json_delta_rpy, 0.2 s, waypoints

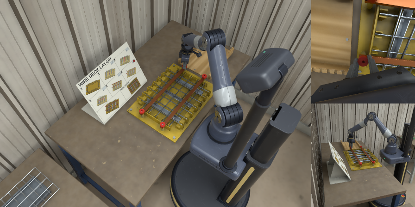R 501 -303 913, 0 0 -100, -41 91 0, 29. Base. Camera -95 801 2220, 35 -46 -81, -80 -61 0

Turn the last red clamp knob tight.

{"arm": {"position": {"x": 0.3, "y": 0.3, "z": 1.3}, "rotation": {"roll": 0.0, "pitch": 0.1, "yaw": -26.2}, "grip": 0.00}, "base": {"forward": 0.1, "left": -0.1, "turn_left": 0.0}}
